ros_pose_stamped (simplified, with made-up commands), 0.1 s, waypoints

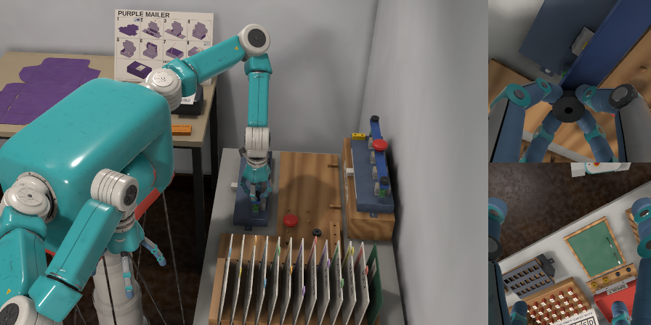R 282 -248 401, 0 0 -100, 79 62 0, 126, tips 0 -73 123, 72 0 123, 0 72 123, -72 0 123. L 284 380 114, 0 1 -100, -20 98 1, 20, tips 0 16 123, 18 0 122, 0 -18 122, -16 0 122. Base. Camera 896 -935 1388, -35 70 -62, 89 45 1
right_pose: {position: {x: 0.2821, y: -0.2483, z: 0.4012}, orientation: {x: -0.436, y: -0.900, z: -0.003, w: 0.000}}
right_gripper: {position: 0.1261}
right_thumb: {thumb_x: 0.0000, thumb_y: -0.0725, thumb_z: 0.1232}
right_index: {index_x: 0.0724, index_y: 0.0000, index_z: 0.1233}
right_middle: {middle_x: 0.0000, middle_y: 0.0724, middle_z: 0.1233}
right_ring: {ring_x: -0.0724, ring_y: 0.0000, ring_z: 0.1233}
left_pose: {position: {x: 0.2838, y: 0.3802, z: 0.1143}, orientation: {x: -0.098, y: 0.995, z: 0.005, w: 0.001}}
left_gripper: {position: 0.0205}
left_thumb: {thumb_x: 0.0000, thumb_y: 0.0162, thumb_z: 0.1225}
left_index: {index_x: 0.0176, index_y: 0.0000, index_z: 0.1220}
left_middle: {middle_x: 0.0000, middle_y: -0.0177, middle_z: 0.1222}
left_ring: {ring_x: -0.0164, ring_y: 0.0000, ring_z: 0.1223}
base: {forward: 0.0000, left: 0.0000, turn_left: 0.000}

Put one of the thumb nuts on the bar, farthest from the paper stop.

right_pose: {position: {x: 0.2820, y: -0.2477, z: 0.4016}, orientation: {x: -0.433, y: -0.902, z: -0.002, w: -0.001}}
left_pose: {position: {x: 0.2824, y: 0.3798, z: 0.1132}, orientation: {x: 0.315, y: 0.949, z: 0.004, w: -0.001}}
left_gripper: {position: 0.0055}
left_thumb: {thumb_x: 0.0000, thumb_y: 0.0004, thumb_z: 0.1135}
left_index: {index_x: -0.0042, index_y: 0.0010, index_z: 0.1092}
left_middle: {middle_x: 0.0000, middle_y: 0.0032, middle_z: 0.1112}
left_ring: {ring_x: 0.0055, ring_y: 0.0010, ring_z: 0.1094}
base: {forward: 0.0005, left: 0.0000, turn_left: 0.000}
